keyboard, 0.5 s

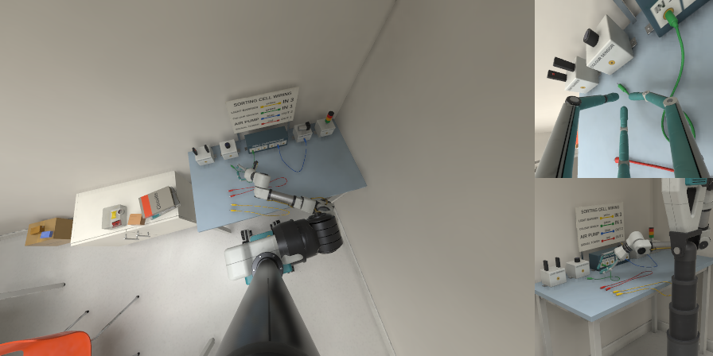R -198 1117 492, -58 64 50, 48 77 -42, 22, tips 0 -17 200, 15 9 200, -15 9 200. Base. Camera 1179, 0 93 36, 100 0 0

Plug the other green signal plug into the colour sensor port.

> a33 f32 w28 x22 thumb 0 2 0 index 0 -1 0 middle 2 0 0
